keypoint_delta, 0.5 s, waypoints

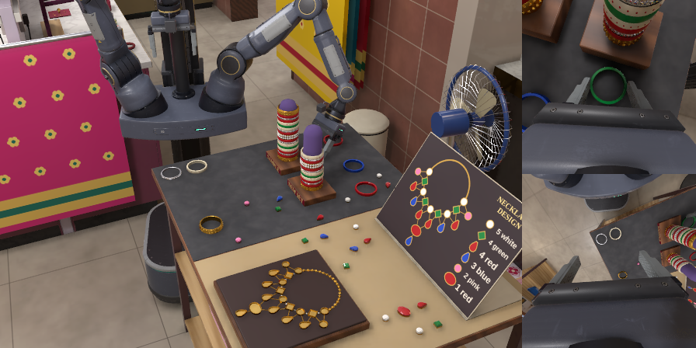R -281 690 1649, 0 100 0, 100 0 10, 110. L 164 1075 1673, -47 83 -31, -56 0 83, 68. Base. Camera 1093, -1 57 82, 100 2 0

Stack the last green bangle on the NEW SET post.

R500500500500500500500500500 L509352469509500466529500495
